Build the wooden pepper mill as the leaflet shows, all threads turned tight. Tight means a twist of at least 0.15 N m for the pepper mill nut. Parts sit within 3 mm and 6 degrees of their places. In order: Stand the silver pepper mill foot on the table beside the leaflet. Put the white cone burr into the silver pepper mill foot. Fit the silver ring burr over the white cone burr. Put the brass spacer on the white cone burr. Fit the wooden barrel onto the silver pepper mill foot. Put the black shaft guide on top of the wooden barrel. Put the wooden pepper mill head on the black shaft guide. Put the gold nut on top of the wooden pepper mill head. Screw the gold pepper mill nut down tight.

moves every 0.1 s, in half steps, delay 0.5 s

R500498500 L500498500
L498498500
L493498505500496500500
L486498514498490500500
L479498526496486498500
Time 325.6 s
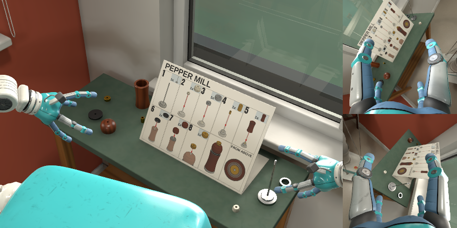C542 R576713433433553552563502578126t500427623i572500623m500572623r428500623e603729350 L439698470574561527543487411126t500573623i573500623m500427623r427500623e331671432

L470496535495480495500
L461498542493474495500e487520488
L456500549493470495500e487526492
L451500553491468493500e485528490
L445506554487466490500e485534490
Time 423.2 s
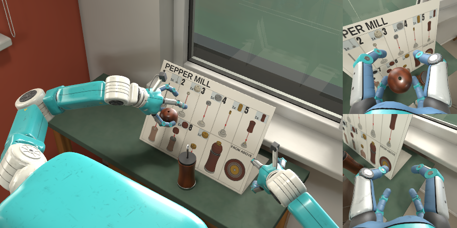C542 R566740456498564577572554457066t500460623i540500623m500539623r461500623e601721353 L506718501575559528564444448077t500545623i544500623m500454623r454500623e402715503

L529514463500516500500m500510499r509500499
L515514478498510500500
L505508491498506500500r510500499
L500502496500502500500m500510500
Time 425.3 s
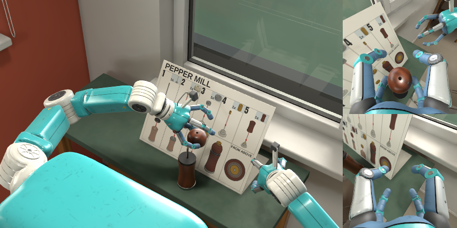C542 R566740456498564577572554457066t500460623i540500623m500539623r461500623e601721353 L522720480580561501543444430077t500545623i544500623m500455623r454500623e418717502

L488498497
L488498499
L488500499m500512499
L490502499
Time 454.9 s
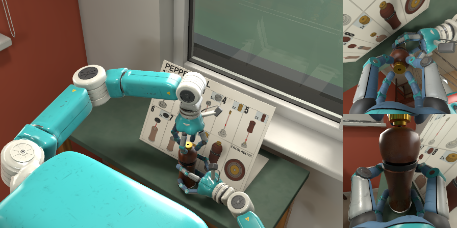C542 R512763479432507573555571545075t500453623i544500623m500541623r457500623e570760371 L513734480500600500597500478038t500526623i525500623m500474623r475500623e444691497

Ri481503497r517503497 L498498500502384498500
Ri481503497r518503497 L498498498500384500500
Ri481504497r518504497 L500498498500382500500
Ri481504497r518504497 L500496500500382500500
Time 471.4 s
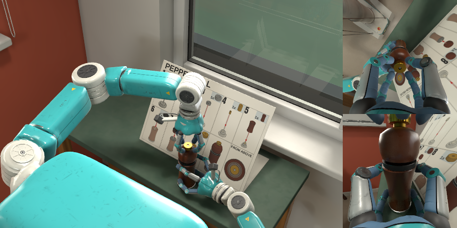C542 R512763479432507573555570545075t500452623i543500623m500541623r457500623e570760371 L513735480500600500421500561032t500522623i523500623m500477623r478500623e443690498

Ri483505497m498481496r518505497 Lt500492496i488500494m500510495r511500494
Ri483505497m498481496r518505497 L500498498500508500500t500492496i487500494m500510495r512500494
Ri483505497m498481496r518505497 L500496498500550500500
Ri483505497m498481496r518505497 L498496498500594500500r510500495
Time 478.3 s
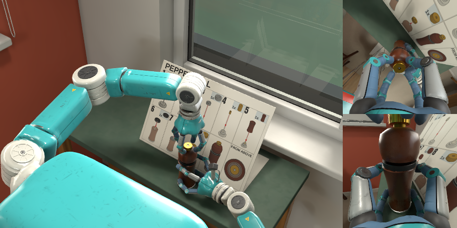C542 R512763479432507573555571545075t500452623i543500623m500541623r457500623e571760371 L513735480500600500535500593037t500526623i526500623m500475623r475500623e443691498

Ri484505497m497481496r518505497 L498498500500432500500t500488500i488500500m500511500r511500500
Ri484505497m497481496r518505497 L498496498500476500500m500511500
Ri484505497m497481496r518505497 Lt500495498i491500497m500509497r508500497
Ri484505497m497481496r518505496 L500498498t500489493i483500490m500517490r516500491
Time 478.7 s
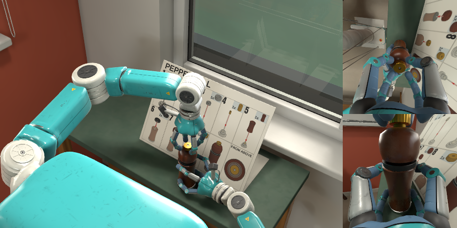C542 R512763479432507573555571545075t500452623i543500623m500541623r457500623e571760371 L513735480500600500450500587037t500526623i526500623m500475623r475500623e443690498

Ri484505497m497481496r518505496 Lt500484489i476500484m500524484r522500485
Ri484505497m497481496r518505496 L500496498502508500500t500487493i481500489m500519489r517500490
Ri484505497m497481496r518505497 L498494498500550500500
Ri484505497m497481496r518505497 L498494498500594500500m500518490
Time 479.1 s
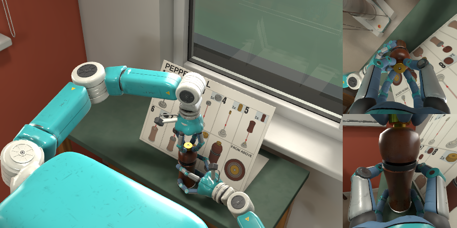C542 R512763479432507573555571545075t500452623i543500623m500541623r457500623e571760371 L513735480500600499419500559023t500518624i518500624m500482624r482500623e443689498

Ri484505497m497481496r518505497 L500496500500614500500t500487493
Ri484505497m497481496r518505497 L500494498500616500500
Ri484505497m497481496r519505496 L498494498500616500500
Ri483505497m497481496r518505497 L498496498500618500500
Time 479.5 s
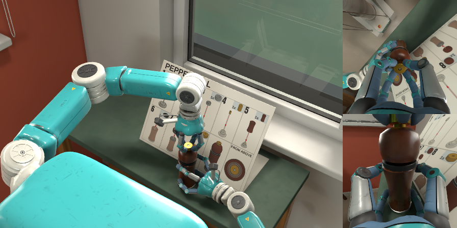C542 R512763479432507573555571545075t500452623i543500623m500541623r457500623e571760371 L513735480500600500424500565020t500517622i517500622m500484622r484500621e443690497

Ri484505497m497481496r518505497 L498496500500618500500
Ri484505497m497481496r518505497 L500494498500618500500
Ri484505497m497481496r518505496 L500494498500618500500
Ri483505497m497481496r518505497 L500496498500618500500e500508500
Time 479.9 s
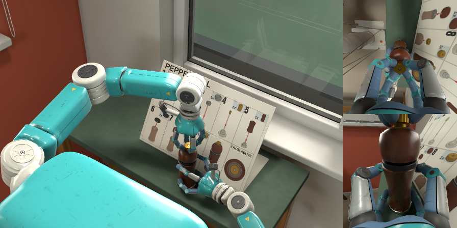C542 R512763479432507573555571544075t500452623i543500623m500541623r457500623e571760371 L513735480500600500497500600020t500517622i517500622m500484622r484500621e443690498

Ri483505497m497481496r518505497 L498496500500618500500
Ri483505497m497481496r518505497 L498496500500618500500
Ri483505497m497481496r518505497 L500496498500618500500t500485492i479501487m500521487r520501489
Ri483505497m497481496r518505497 L500496498500618500500t500483490i476501484m500524484r522501486
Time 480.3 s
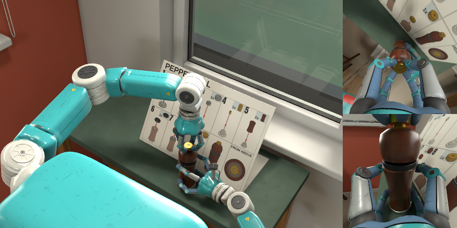C542 R512763480432507573555571544075t500452623i544500623m500541623r457500623e571760371 L513735480500600500576500565020t500517622i517500622m500484622r484500621e444691498

Ri483505497m497481496r518505497 L500496498500618502500t500481488i474501482m500526482r525501484
Ri483505497m497481496r519505496 L498494500500614502500i474501483r525501484
Ri483505497m497481496r519505496 L498494498500594500500t500482489i474501483r525501484
Ri483505497m497481496r518505496 L498494498500572500500i474501483r525501484
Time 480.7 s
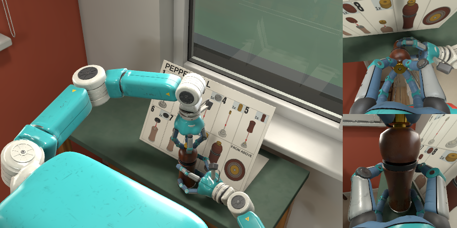C542 R512763480432507573555571544075t500453623i544500623m500541623r457500623e571760371 L513735480500600500598500483020t500517622i517500622m500484622r484500621e444692498

Ri484505497m497481496r519505496 L500494498500560500500i474501483r525501484
Ri484505497m497481496r519505496 L500494498500558500500i474501483r525501484
Ri484505497m497481496r518505496 L498494498500558500500i474501483r525501484
Ri484505497m497481496r518505496 L498494498500556500500i474502483r525502484
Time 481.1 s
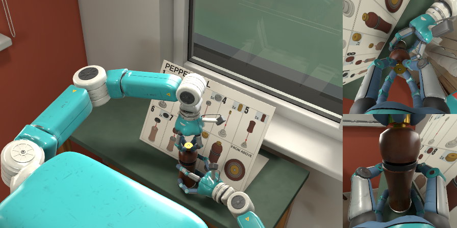C542 R512763480432507573555571544075t500452623i544500623m500541623r457500623e571760371 L513735480499600500552500415019t500517622i516500622m500484622r484500621e444692498

Ri484505497m497481496r519505496 L500494498500544500500i474502483m500526483r525502484
Ri484505497m497482496r518505496 L500496498500530500500t500480488i474502483m500524484r525502484
Ri484505498m497482496r518505497 L498496498500522500500i475502483r525502484
Ri484505498m497482497r518505497 L498496498500520500500i475502483r525502484
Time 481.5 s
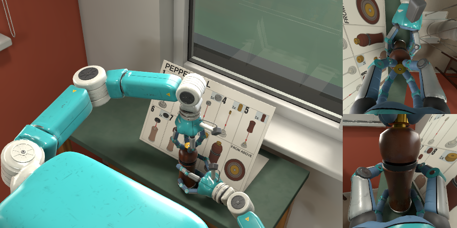C542 R513763480432507573555571544075t500452623i543500623m500541623r457500623e571760371 L513735480500600500509500400020t500517622i516500622m500484622r484500621e444692498

Ri484505497m497482496r518505496 L498496498500520500500t500481489i475502484r525502484
Ri484505497m497482496r519505496 L498496498500522500500i475502484r525502484
Ri484505497m497482496r519505496 L498494498500536500500i475502484r525502484
Ri484505498m497482497r519505497 L500496500500548500500i475502484r525502484
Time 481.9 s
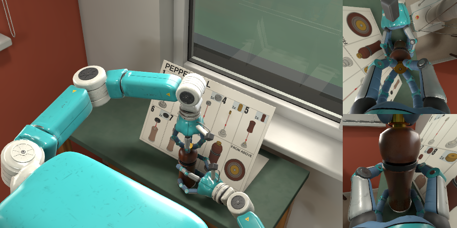C542 R512763480432507573555571544075t500452623i543500623m500541623r457500623e571760371 L513735480500600500480500402019t500517622i516500622m500485621r484500621e444692498

Ri484505498m497482497r518505497 L500496500500542500500i475503484r525503484
Ri484505498m497482497r517505497 L498496498500528500500i475503484r525503484
Ri484505498m497482497r518505497 L498494498500522500500i475503484r525503484
Ri484505498m497482497r519505496 L500494498500522500500i475503484r525503484
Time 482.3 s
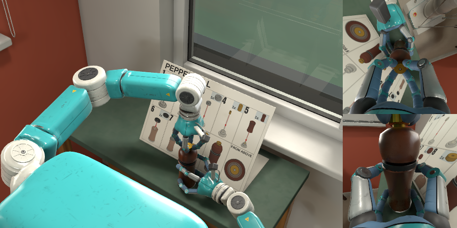C542 R512763479432507573555571544075t500452623i543500622m500541623r457500623e571760371 L513735480500600500465500407019t500517622i516500621m500485621r484500621e444692498

R498496498500500500500i484505498m496482497r519505496 L498498498500494500500i475503484r525503484
Ri484505498m496483497r518505496 Li475503484r525503484
Ri484505498m496483497r520505496 L498496498i475503484r525503484
Ri484505498m496482497r520505496 Li475503484r525503484
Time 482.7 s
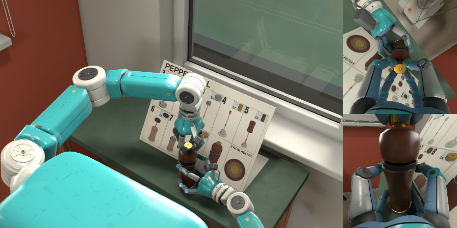C542 R512763480433507574555571544075t500452623i543500622m500540623r457500623e571760371 L513735480500600500441500419019t500517622i516500621m500485621r483500621e444693498

Ri484505498m496482496r519505496 Li475503484r525503484
Rt500505499i490503499m498489498r511503498 Lt500488494i484502492m500515492r516502492
Rt500501500i498500500m500498500r502500500 Lt500498499i497500499m500503499r503500499
Rt500499500i501500500m500501500r499500500 Lt500501500i501500500m500499500r499500500
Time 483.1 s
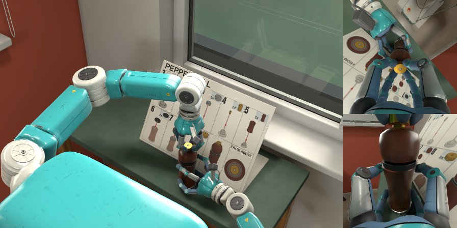C542 R512763479433507574556571544075t500452623i543500623m500540623r457500623e571760371 L513735480500600500443500418019t500517622i516500621m500485621r484500621e444693498

Rt500497500i502500500m500502500r498500500 Lt500502500i502500500m500498500r498500500
Rt500496500i503500500m500503500r497500500 Lt500503500i503500500m500497500r497500500
Rt500494500i508500500m500508500r492500500 Lt500506500i507500500m500493500r494500500
Rt500487500i517500500m500520500r482500499 Lt500511501i512500501m500488501r489500501
R500498500t500491500i514500500m500517500r485500499 Lm500489501r490500501
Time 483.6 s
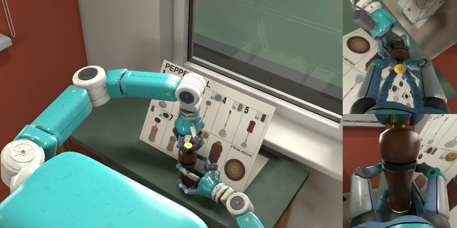C542 R512763479433507574555571544077t500451623i545500623m500542623r456500624e571760371 L513735480500600500442500418022t500518622i517500622m500483622r482500622e444692498

Rt500496500i508500500m500510500r491500499 Li508500501
Rr498500500 Lt500503500r496500500
Lm500498500
hold
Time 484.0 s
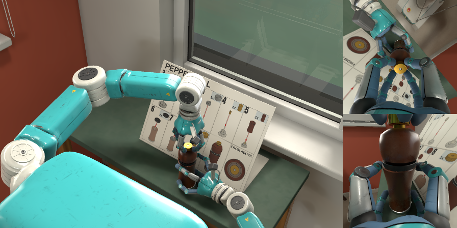C542 R512763479433507574555571544094t500444624i553500623m500551623r447500624e571760371 L513735480500600500442500418035t500525622i524500622m500477622r476500622e444692498

hold
hold
R508496487 L494484499501500494500
R519492476496500498500 L488468503499500488500
R533484460491500491500 L475458507497500477500
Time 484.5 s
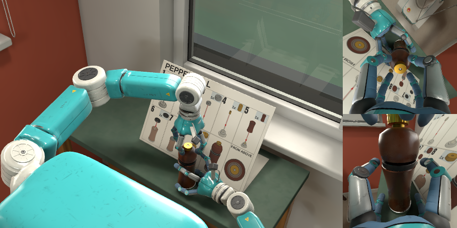C542 R512763480433507574555571544108t500440624i561500623m500561623r439500623e571760371 L513735480500600500442500419050t500532623i531500623m500469623r469500623e444693498

R542476449488498486500 L464454512496502469500
R545470445482498484500 L458458515494502465500
R545462445478500479500 L458464513494500465500
R547458447477500477500 L462470512496500465500
R546458449476500479500 L464472512496500465500
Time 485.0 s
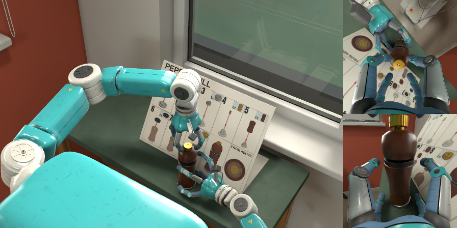C542 R517761475433511573557571542108t500440624i561500623m500561623r439500623e577756367 L510730481510600499442505419050t500532623i531500623m500469623r468500623e437691500

R540462454480502483500 L467474510494500465500
R533466462486502486500 L471478511494500465500
R523476473489500491500 L475480509496500465500
R514484482493500495500 L477482509496500467500
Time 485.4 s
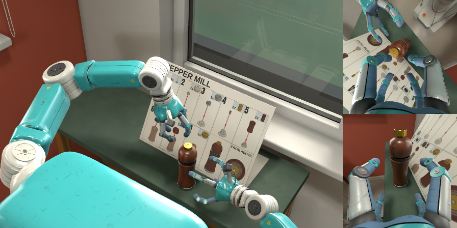C542 R527755463436532570567567532108t500440624i561500623m500561623r439500623e594736361 L502722484535593496445517419050t500532623i531500623m500469623r468500623e417694505

R505490491496500498500 L483486506495500473500
R500494496 L490492503496500481500
L496494500499500490500
L498496500
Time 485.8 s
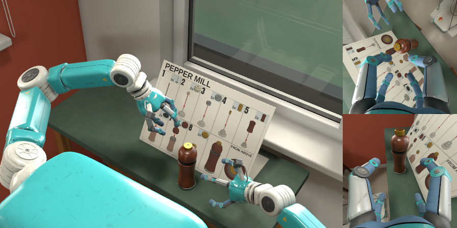C542 R535749455440547565574563523108t500440624i561500623m500561623r439500623e600723355 L496717486559581493451528418050t500532623i531500623m500469623r468500623e399699504

hold
hold
hold
hold
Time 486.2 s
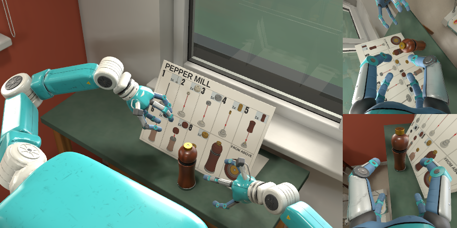C542 R536748454441548565575562522108t500440624i561500623m500561623r439500623e601721355 L494715487570571491456534417050t500532623i531500623m500469623r468500623e390703502

hold
hold
hold
hold
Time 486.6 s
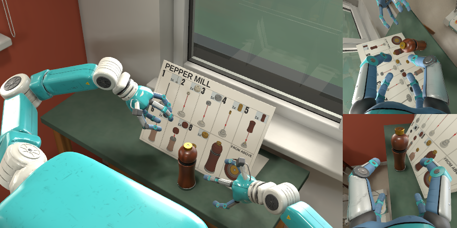C542 R536748454441548565575562522108t500440624i561500623m500561623r439500623e601721355 L494715488570571491456534417050t500532623i531500623m500469623r468500623e390703502

hold
hold
hold
hold
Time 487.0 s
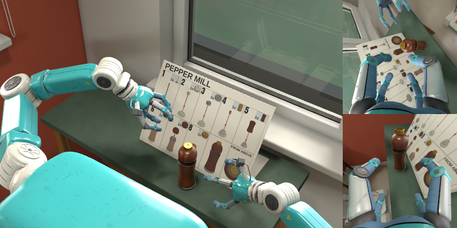C542 R536748454441548565575562522108t500440624i561500623m500561623r439500623e601721355 L494715488570571491456534417050t500532623i531500623m500469623r468500623e390703502

done
